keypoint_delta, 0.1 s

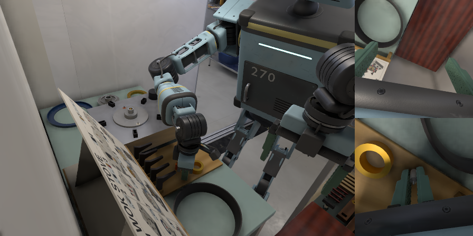R 71 597 494, 1 100 0, -16 0 -99, 11. L 258 327 295, 0 100 0, 75 0 -66, 110. Base. Camera 1426, 4 59 81, 100 -8 0

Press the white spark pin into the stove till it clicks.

R500500500498500490502500511 L500500500
